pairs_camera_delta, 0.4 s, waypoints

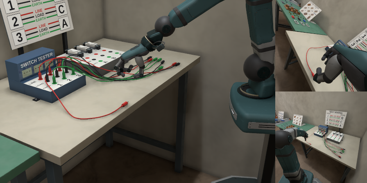R -33 -50 1347, -9 94 32, -99 -11 4, 18, tips 16 24 106, 17 70 107, 7 44 74. Base. Camera 667, -1 -90 -43

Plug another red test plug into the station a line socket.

position x=-9 y=+91 z=+80 rotation rx=-4.6 ry=+10.7 rz=+0.3 grip=+1 thumb thumb_x=+0 thumb_y=+0 thumb_z=+0 index index_x=+0 index_y=+0 index_z=+0 middle middle_x=+0 middle_y=+0 middle_z=+0 | base forward=+0 left=+0 turn_left=+0.0
